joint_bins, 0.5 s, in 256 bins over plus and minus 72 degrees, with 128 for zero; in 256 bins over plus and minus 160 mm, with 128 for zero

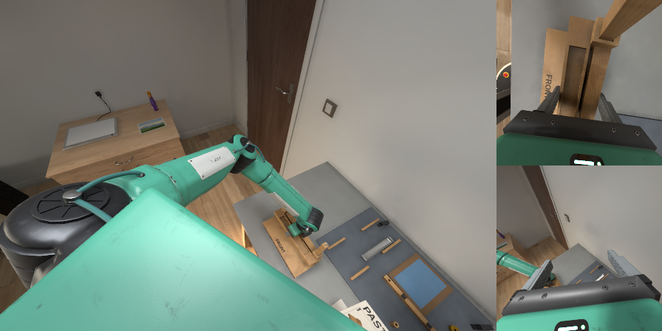R joints 4 49 38 144 -102 84 9, 439 -360 676, 82 38 -43, 43 -90 2, 110. L joints 65 6 -121 76 -118 61 147, 495 19 92, 8 15 -98, 86 -51 0, 71. Torso joints 908. Base. Head 32 50. Camera 120 38 934, 54 34 -77, 53 -85 0

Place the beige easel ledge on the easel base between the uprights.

128 128 128 128 128 128 128 162 127 127 128 126 128 128 127 224 128 128 128 128 128 128
